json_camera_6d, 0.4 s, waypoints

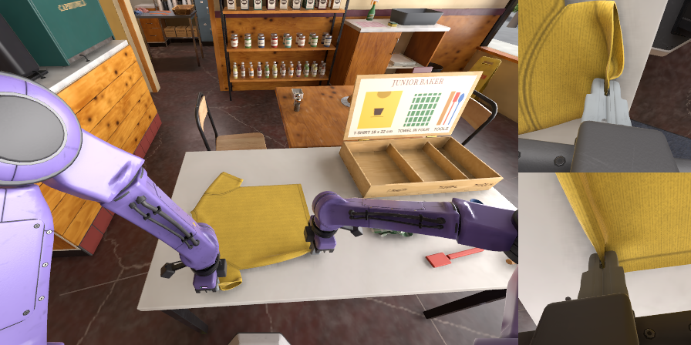R 177 245 639, 0 74 68, -5 -68 74, 4. L -129 317 567, 1 77 63, 5 63 -77, 3. Base. Head 0 46. Camera 654, 0 -70 -72
{"right": {"position": [0.177, 0.245, 0.639], "rotation": [-0.999, 0.038, -0.039, -0.054, -0.676, 0.735], "gripper": 0.004}, "left": {"position": [-0.129, 0.317, 0.567], "rotation": [0.999, -0.041, 0.035, 0.053, 0.631, -0.774], "gripper": 0.003}, "base": [0.000, 0.000, 0.000], "head": [-0.001, 0.799]}

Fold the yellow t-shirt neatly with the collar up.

{"right": {"position": [0.179, 0.271, 0.613], "rotation": [-0.998, 0.040, -0.037, -0.054, -0.640, 0.766], "gripper": 0.000}, "left": {"position": [-0.127, 0.342, 0.541], "rotation": [0.999, -0.039, 0.036, 0.051, 0.547, -0.835], "gripper": 0.001}, "base": [0.000, 0.000, 0.000], "head": [0.000, 0.799]}
